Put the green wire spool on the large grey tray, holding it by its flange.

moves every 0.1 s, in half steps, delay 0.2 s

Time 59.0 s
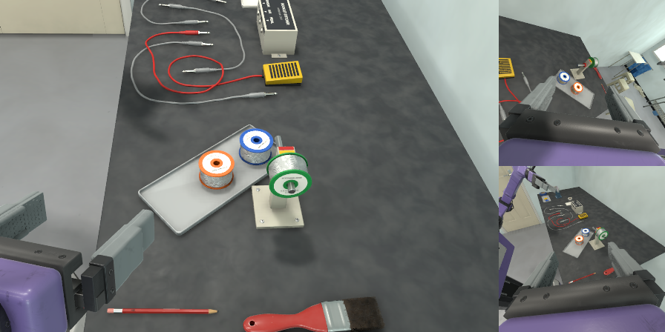C547 R475583311527542587596487477094e383590249 L470596457568543441455460420094e369624509

hold
R504506506502504505500
R512514515504508514500e508504501
R521526524506514525500e514504503
R527534533508518532500e519498507
R531538538508522537500e518496508
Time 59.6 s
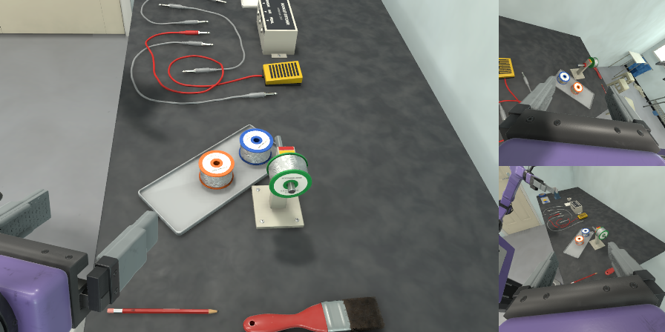C547 R476585312527542587596491474094e383590249 L470596457568543441455460420094e369624509

R532542541508524537500e518492510
R532542541510526539500
R535542540510528539500e522496510
R535542540510528539500e524498510
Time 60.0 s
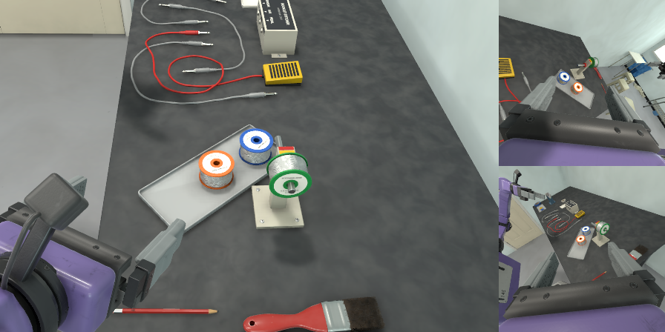C547 R481591319529544585592513463094e386589250 L471597457568543441455460420094e369624509

R534542542510530537500
R534542542510530537500
R534540542512530538500e525496513
R533542539512530538500e529498514
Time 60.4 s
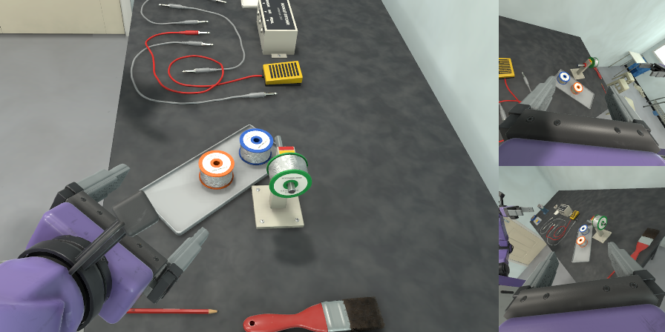C547 R488599326533546583577538448094e391588253 L471597457568543441455460420094e369624509

R533542539513530536500e530506512
R533540539513532536500e529502514
R535538540513532534500e530500517
R535538540513532534500e532500517
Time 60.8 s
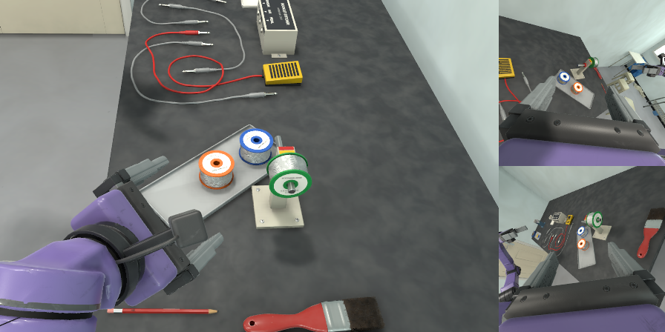C547 R492605332536548580560554441094e395588255 L471597457568543441455460420094e369624509

R534538537513532534500e531496521
R534538537513532534500e533498522
R534538537513534534500e532498524
R534538537514534532500
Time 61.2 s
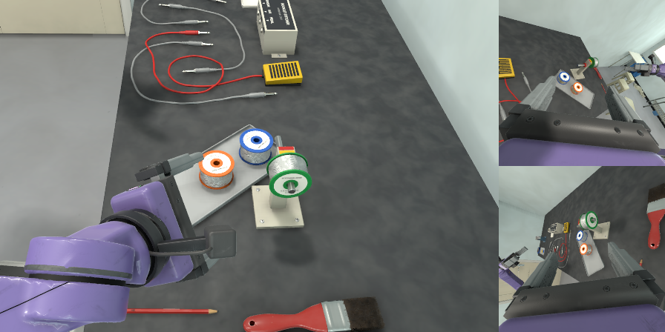C547 R498612339541549577535569437094e401588258 L471597457568543441455460420094e369624509

R534538537514534532500
R532536536516532533500e532494530
R532534536516532533500e531494532
R532534536519534532500e531498532
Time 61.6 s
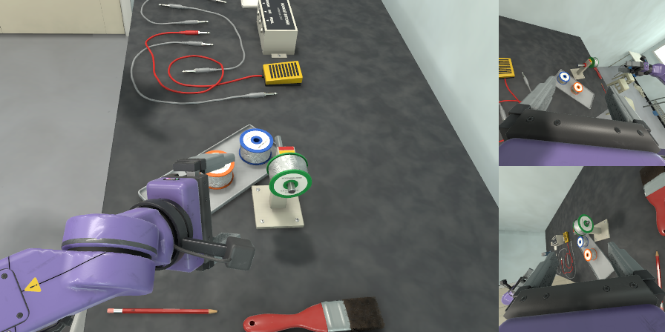C547 R504618345545552573509578439094e406587262 L471597457568543441455460420094e369624509

R532534535519534532500e531498532
R532534535519534532500e530496536
R532532535519534530500e531496538
R530532536519532530500e531498538
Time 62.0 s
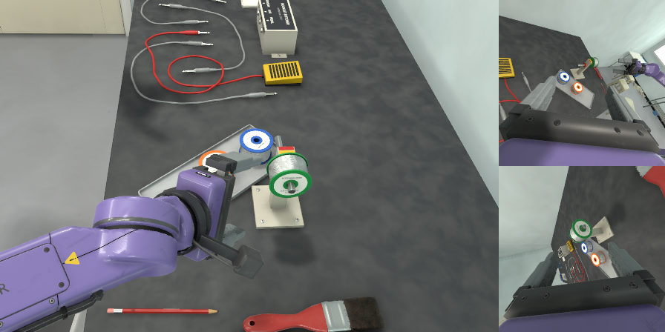C547 R510625352549554569479584450094e413586269 L471596457568543441455460420094e369624509

R530532536521532531500e529500538
R531530534522532529500e529502538
R531530534522532529500e529506538
R529528531522530527500
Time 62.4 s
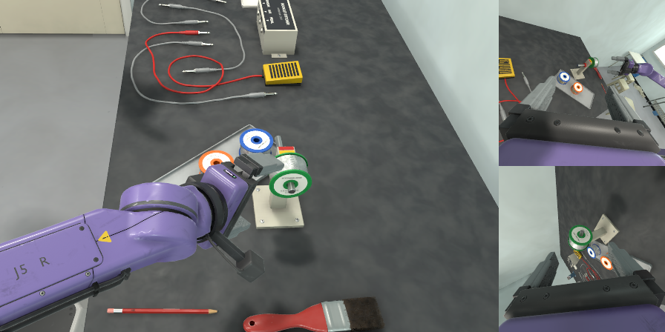C547 R515629357551555566458583463094e417586274 L471596457568543441455460420094e369624509

R526526528521528526500
R521522524520524522500e521510526
R518518521517520519500e518512521
R512512515512514513500
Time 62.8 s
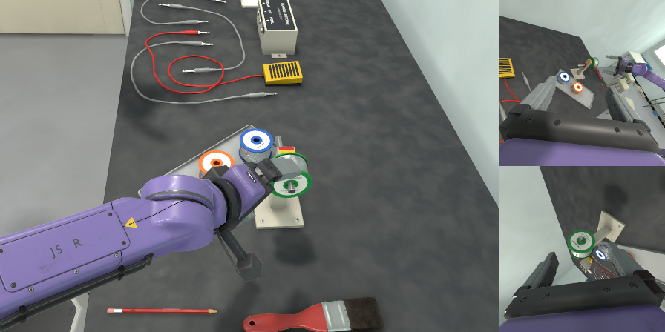C547 R520635363554555564439578485094e422587281 L471597457568543441455460420094e369624509

R508506507
hold
hold
R501502503
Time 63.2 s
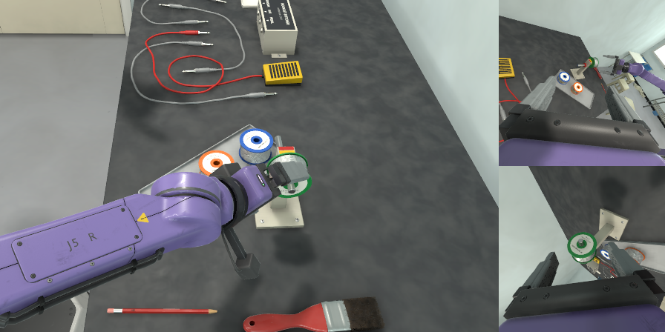C547 R522636365555555563434575493094e424589283 L471597457568543441455460420094e369624509

R509510511
R519520524500502500500
R529528533
R532530536
R531530534
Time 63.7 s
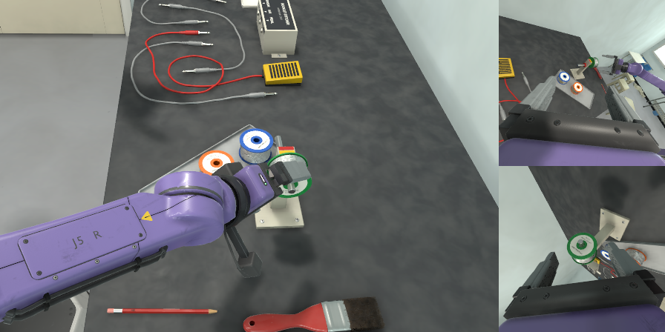C547 R523637366555555563434575493094e425589285 L470596457568543441455460420094e369624509

R527526531
R521522524
R516516520
R511510512
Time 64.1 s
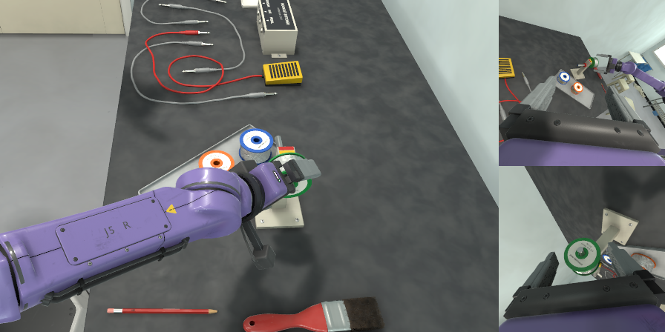C547 R528643372555555563434574493094e430594292 L471597457568543441455460420094e369624509

hold
hold
R500500500500500500460
R500500500500500500460
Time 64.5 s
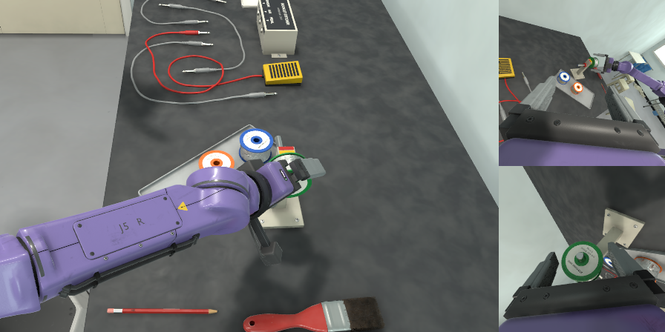C547 R530645375555555563434575493094e432597295 L471597457568543441455460420094e369624509

R500500500500500500460
R500500500500500500460
R500500500500500500490
R500500500500500500490
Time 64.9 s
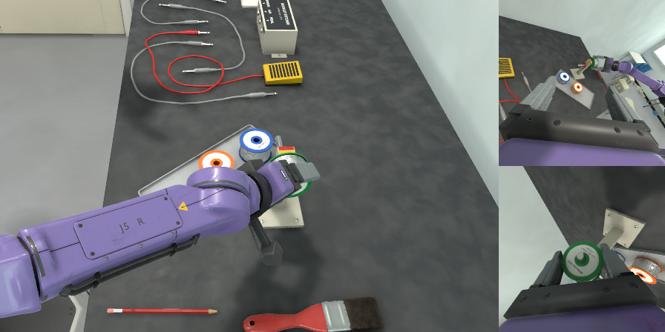C547 R530645375555555563434575493069e432597295 L470597457568543440455460420094e369624509

R500500500500500500490
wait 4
R502500482
R504500463
R506498441
R506498428
R505498425499500497500
R503498431498498495500
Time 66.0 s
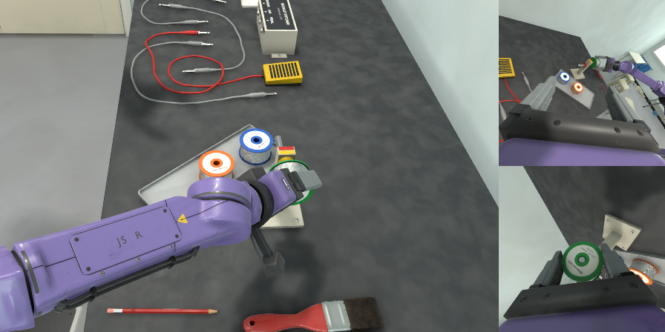C547 R531645368555555563434575493069e431598290 L471597457568543440455460420094e369624509

R496498444489492488500
R488500456482486479500
R478496467478482471500
R469500474475480468500
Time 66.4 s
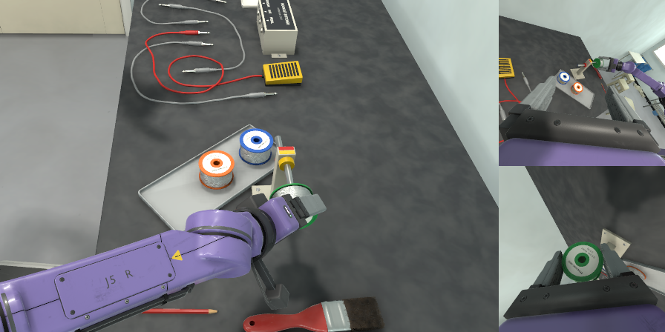C547 R531645357556555562438578487069e428599283 L471597457568543440455460420094e369624509

R460502480473478467500
R457504485471476467500
R452506492471476469500
R450508497471476469500
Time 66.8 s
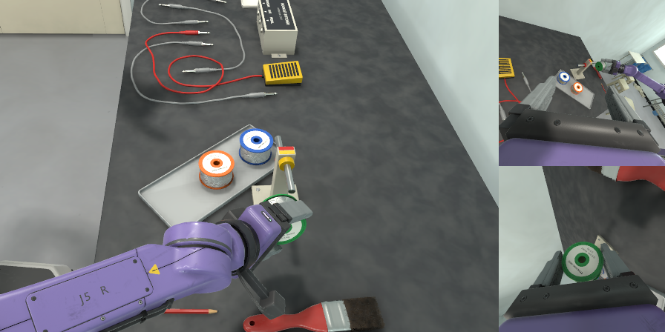C547 R527646354559554561454584470069e425598278 L471597457568543440455460420094e369624509

R447510505470476471500
R447510511472476471500
R447510520472474471500
R447510526472474471500
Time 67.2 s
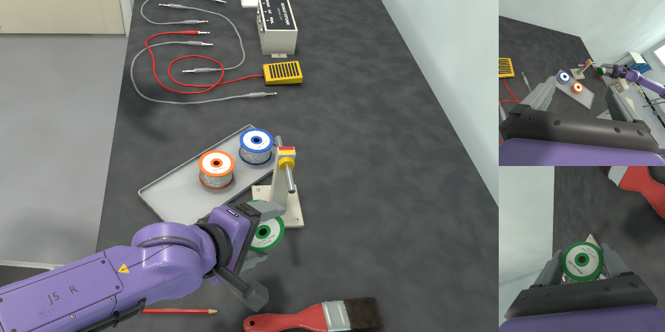C547 R519648353560554559475583450069e421594274 L471597457568543440455460420094e369624509

R446512532470472471500
R448512539469474472500
R449512544469472472500
R449512548471472473500e489418593
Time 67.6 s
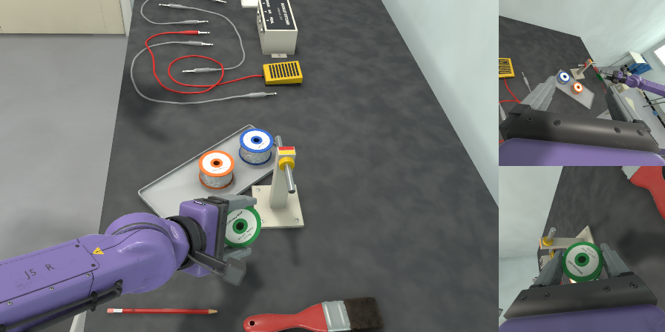C547 R509651359560554559501574432069e418583278 L471597457568543441455460420094e369624509

R451512549471472473500e488426602
R454512552471472473500e485434609
R456510553471474473500e483446609
R458510555471472473500e482456608
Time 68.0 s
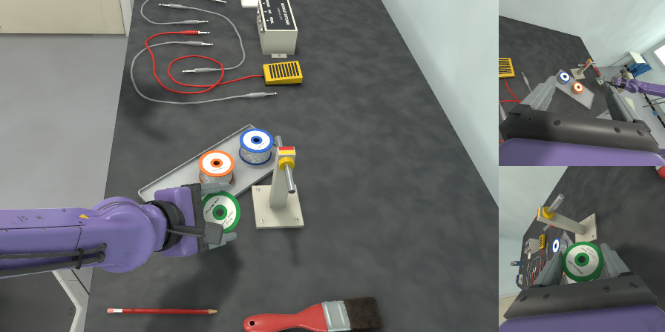C547 R501653367559555560523559423069e416570295 L471597457568543441455460420094e369624509

R458510555471472473500e479466603
R459510558471470473500e479474598
R459508556471470473500e476480593
R460506554472470471500e474484588
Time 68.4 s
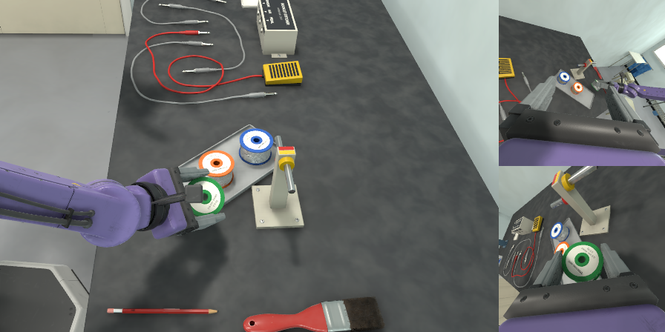C547 R495655375558555560542543420069e414565308 L471597457568543441455460420094e369624509

R461506552473470474500e470488581
R462504548473470474500e471492572
R466504543475472474500e475494555
R467502535478474478500e482496534
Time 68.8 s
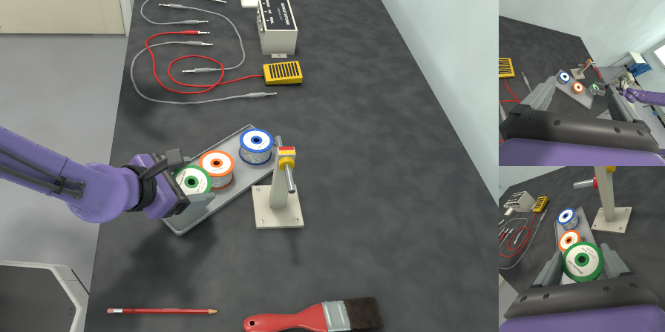C547 R489656384556556561561522423069e410562324 L471597457568543441455460420094e369624509

R469500529483478481500e486496516
R471498524486484487500e489494507
R480498516e493496502
hold
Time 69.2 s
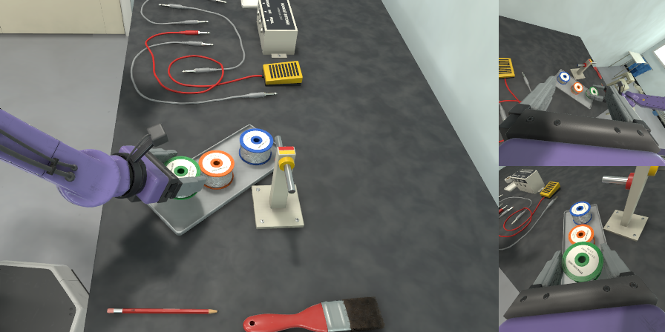C547 R483657391554557561573503432069e406561332 L471597457568543440455460420094e369624509

hold
hold
hold
hold
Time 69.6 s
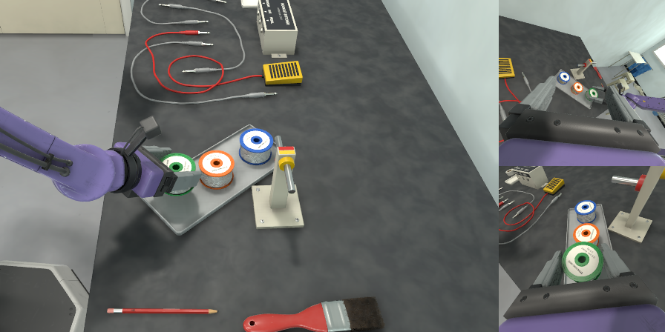C547 R481657392554558561575500433069e405561332 L471597457568543440455460420094e369624509

R498496499
R496494499
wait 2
R498496499501498498500
hold
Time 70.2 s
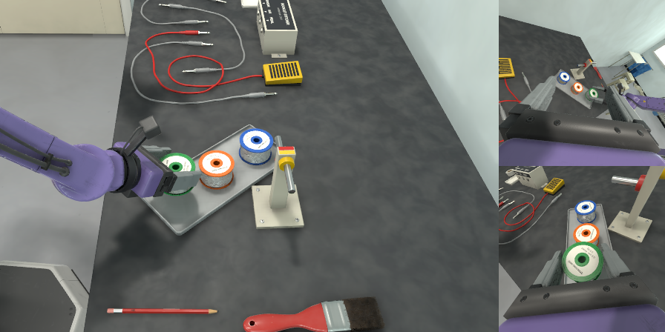C547 R481657392554558561574500433069e405560332 L471597457568543440455460420094e369624509

hold
R499496497500500500500
R499504497
R501518498501502498500e511508506
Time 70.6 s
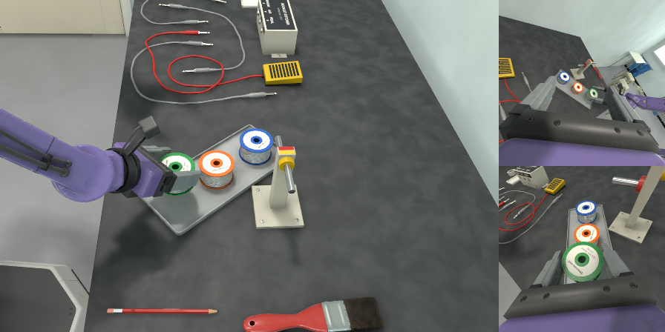C547 R481657392554557561575500434069e405560331 L471597457568543440455460420094e369624509

R500534500e517516512
R500542500501502498500e523522512
R498544499e525524507
R498538499e525522502
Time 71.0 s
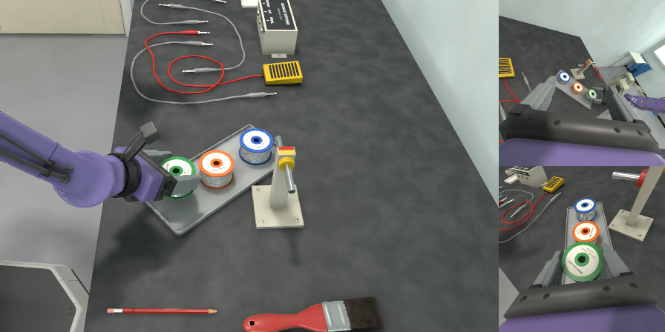C547 R481661392555557561574500433069e407562332 L471597457568543441455460420094e369624509

R496532499e522518497
R498524499e519514494
R499514497e515510493
Re508504494
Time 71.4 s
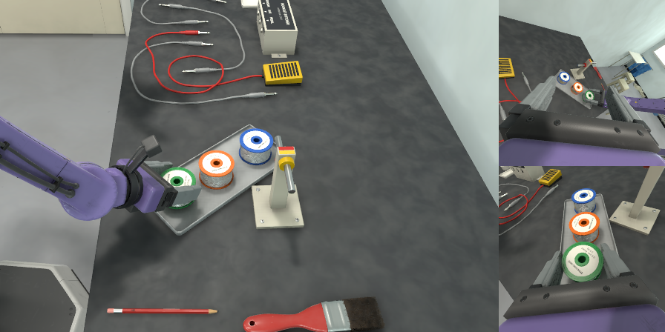C547 R481667392555557561574500433069e411566333 L471597457568543441455460420094e369624509

R498500499
R498500499
hold
hold
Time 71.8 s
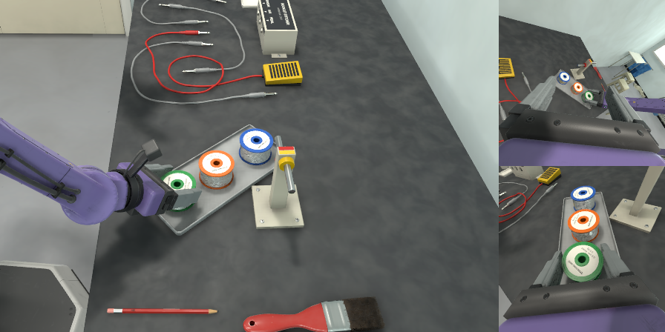C547 R481669392556557561574499433069e413567333 L471597457568543440455460420094e369624509

hold
hold
R498502499
hold
hold
R500502500499502502525
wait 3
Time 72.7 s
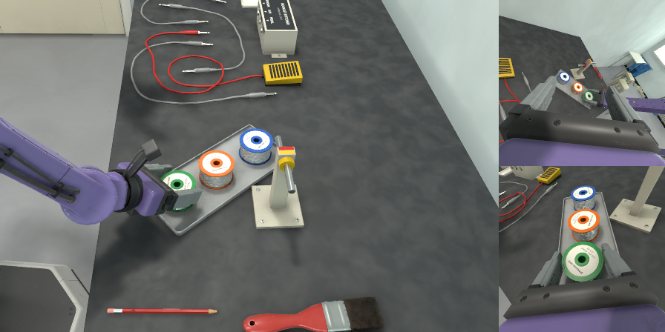C547 R481669392556557560574499433094e413567334 L471597457568543440455460420094e369624509

R498498499
R492486493
R484472484
R475454474
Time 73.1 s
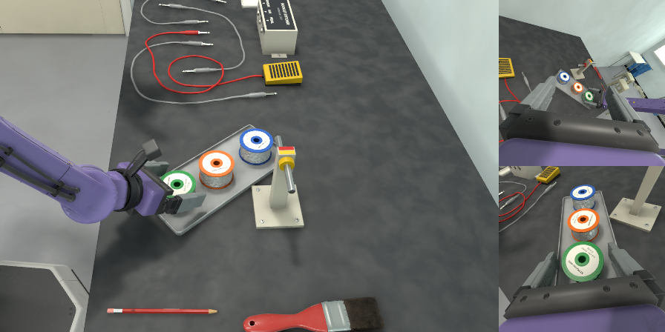C547 R481669392556557560574499432094e413567334 L471597457568543440455460420094e369624509

R469444466
R463434460
R460428456
R458426456
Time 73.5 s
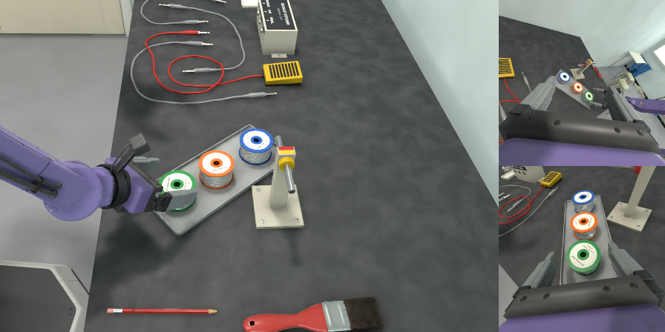C547 R476660387556557560574499432094e406560327 L471597457568543440455460420094e369624509

R460426456
R464436462
R471446469
R479466480
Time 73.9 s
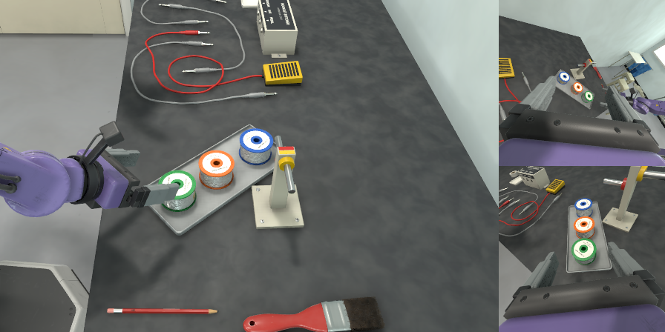C547 R470649380556557560574499432094e398553319 L470597457568543440455460420094e369624509

hold
R497494497
hold
hold
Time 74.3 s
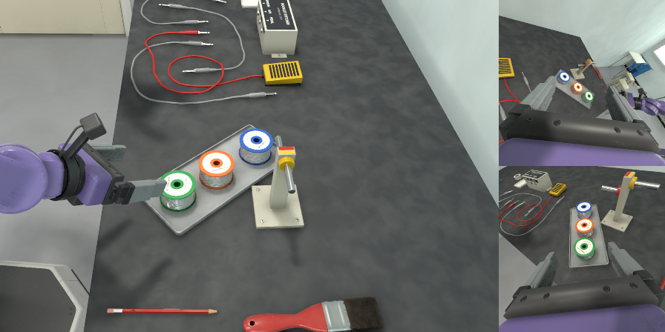C547 R467644377556557560574499432094e391550311 L470596457568543440455460420094e369624509

hold
hold
hold
R503500499
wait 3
